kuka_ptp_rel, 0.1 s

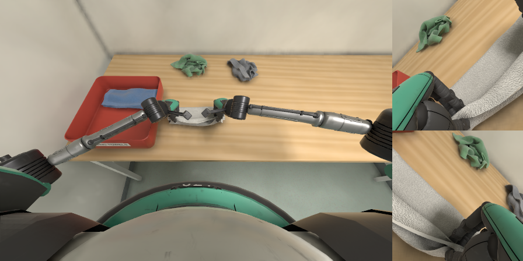R joints 61 48 -90 112 23 -60 71, 461 -101 842, 3 0 -100, 98 19 3, 8, tips 16 29 125, 21 52 126, 4 52 125, -13 47 122, -28 49 109. L joints 32 42 -58 113 15 -66 53, 456 97 841, 5 0 -100, -98 19 -5, 6, tips 16 -30 126, 21 -51 126, 4 -51 126, -13 -48 122, -28 -49 110. Torso joints 315. Base. Head 0 57. Camera 94 0 1354, 49 0 -87, 0 -100 0

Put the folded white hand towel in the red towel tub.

R: PTP_REL {A1 0.46, A2 0.21, A3 0.44, A4 0.30, A5 0.91, A6 -0.34, A7 -0.59}
R: GRIP(0.5)
L: PTP_REL {A1 0.44, A2 0.04, A3 0.35, A4 0.31, A5 0.69, A6 -0.59, A7 -0.35}
L: GRIP(0.0)
